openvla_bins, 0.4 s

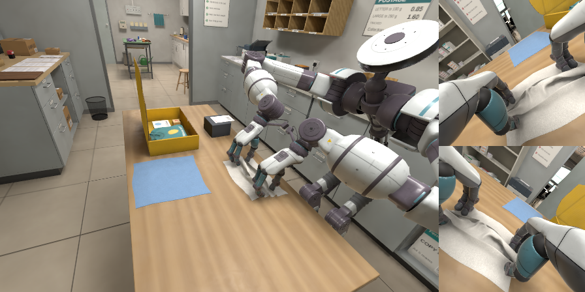R 101 60 895, -9 86 51, -89 16 -43, 34, tips 21 31 152, 30 84 154, 6 86 154. L 172 154 749, -9 86 50, 91 -14 40, 32, tips 22 -32 152, 30 -84 154, 6 -86 154. Base. Camera 525, 7 -85 -52

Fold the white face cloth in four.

128 128 128 128 128 128 87 128 125 129 128 132 128 128 131 129 127 129 128 128 128 128 84 128 132 128 128 125 128 128 126 128 128 128 128
